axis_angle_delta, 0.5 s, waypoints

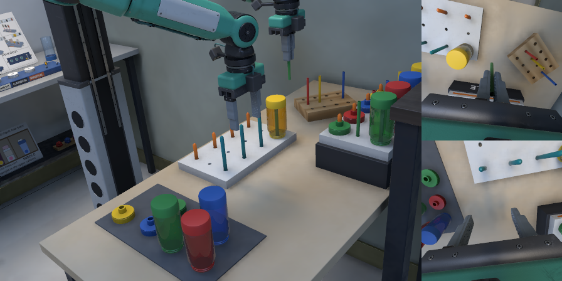R 589 -82 188, 1 0 -100, 8 100 0, 70. L 522 236 235, 0 0 -100, 8 100 0, 7. Base. Camera 1153 -837 626, -60 66 -46, 78 62 -11

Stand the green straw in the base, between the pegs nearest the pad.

right position: 4.8 -18.3 -2.3; rotation: 0.84 0.53 -0.11 0.5
left position: -4.3 -19.2 1.1; rotation: -0.80 0.44 -0.41 0.2; gripper: 0.0
base: 0.0 0.0 0.0
